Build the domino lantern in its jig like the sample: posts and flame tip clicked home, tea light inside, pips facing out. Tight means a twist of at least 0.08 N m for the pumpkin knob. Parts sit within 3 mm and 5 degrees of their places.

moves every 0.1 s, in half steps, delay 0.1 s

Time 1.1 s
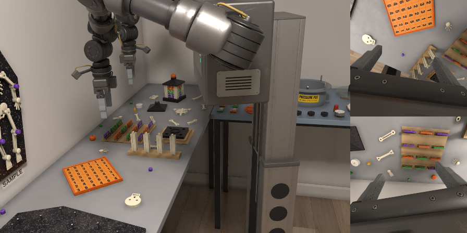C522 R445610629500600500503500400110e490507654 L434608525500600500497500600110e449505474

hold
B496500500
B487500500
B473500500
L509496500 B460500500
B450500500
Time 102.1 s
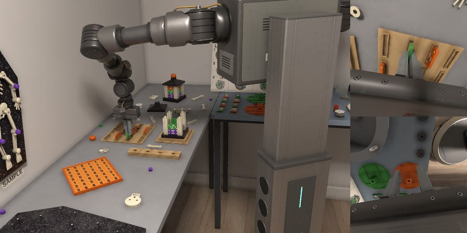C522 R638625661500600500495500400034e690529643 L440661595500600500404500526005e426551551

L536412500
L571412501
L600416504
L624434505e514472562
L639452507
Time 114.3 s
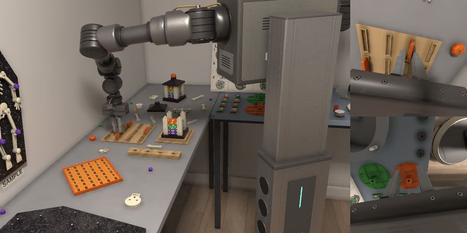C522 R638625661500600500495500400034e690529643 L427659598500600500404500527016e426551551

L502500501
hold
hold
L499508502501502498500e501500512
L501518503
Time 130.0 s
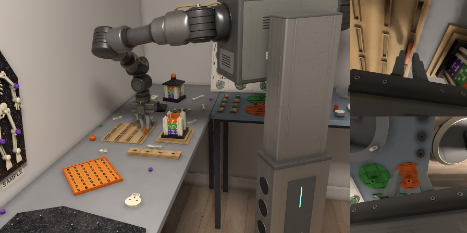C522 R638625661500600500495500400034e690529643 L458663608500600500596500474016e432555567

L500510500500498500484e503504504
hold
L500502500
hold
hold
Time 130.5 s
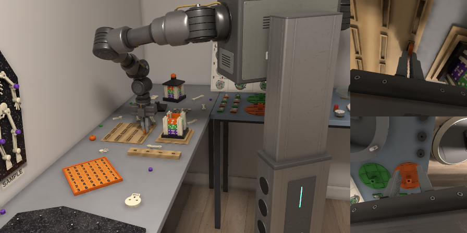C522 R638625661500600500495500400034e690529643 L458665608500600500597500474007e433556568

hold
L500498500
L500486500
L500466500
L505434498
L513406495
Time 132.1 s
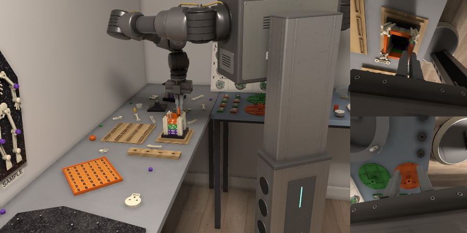C522 R638625661499600500495500400034e689529643 L499637597500600500597500474005e445542589

hold
hold
hold
L498508499500502500500
L498518499
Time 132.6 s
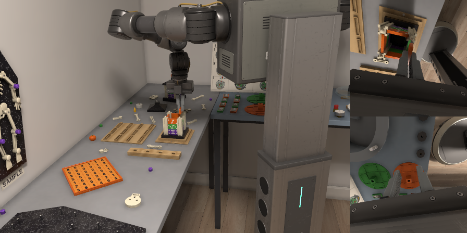C522 R638625661500600500495500400034e690529643 L500637597500600500597500474005e446542590

L496528498
L498534499
L499538497
L500538500
L500530500
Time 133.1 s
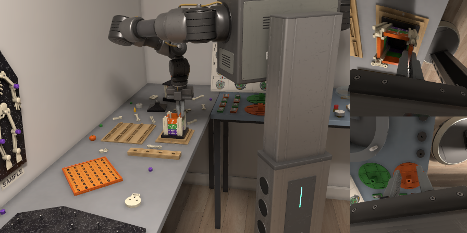C522 R638625661499600500495500400034e690529643 L500645596500600500596500474005e446547590

L500520500
hold
hold
hold
L500504500500500500511
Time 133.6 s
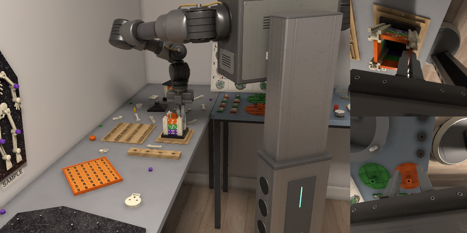C522 R638625661499600500495500400034e690529643 L500648597500600500596500474005e446551589

hold
hold
hold
L501494498
L501474498
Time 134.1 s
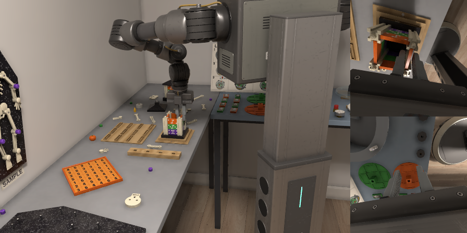C522 R638625661500600500495500400034e690529643 L500648597500600500596500474016e446552589

L500454500500500500529
L500448500
L497460501
L482478500500496500500
L462492501500492500500
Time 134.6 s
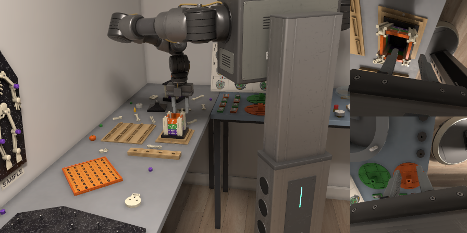C522 R638625661499600500495500400034e690529643 L499639597500600500596500474045e445545589

L426498502502486501500e450482434
L393500501504480502500
L365502503504474502500
L354504503504472502500
L347512504504470502500
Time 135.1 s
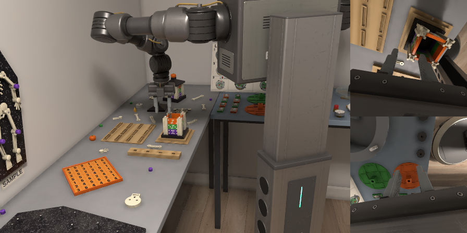C522 R638625661499600500495500400034e690529644 L476639597499600502599501489045e433541571

L347522504504470500500
L349534505504470500500e477506418
L349542505505470503500e488510443
L348546506505470503500e493512463
L347548504505470503500e497520483
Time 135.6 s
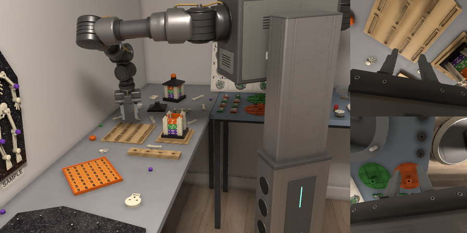C522 R638625661499600500495500400034e690529643 L439646599498600505599501515045e424543547

L351548505506470501500e501520503
L357546506506472501500
L378542505504476502500
L404540505504480502500
L444530506
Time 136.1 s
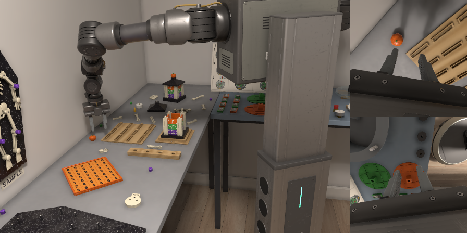C522 R638625661500600500495500400034e690529643 L404657599497600508593500538045e425548548

L476520504502494501500
L496508505
L499502502
hold
hold
L497502501
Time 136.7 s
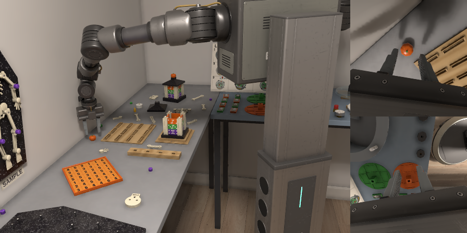C522 R638625661499600500495500400034e690529643 L398660600496600509591500541045e426552552

L495502502
L494506504
L496514503
L497524501
L500530500
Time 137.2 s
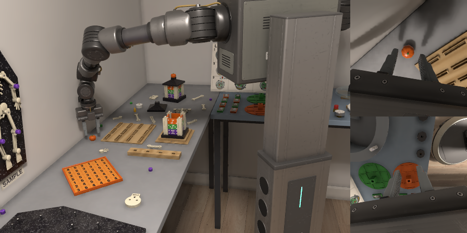C522 R638625661500600500495500400034e690529643 L397662600496600509591500541045e427553553

L500528500
L500522500
L500514500
L500510500500500500460
L500506500500500500460
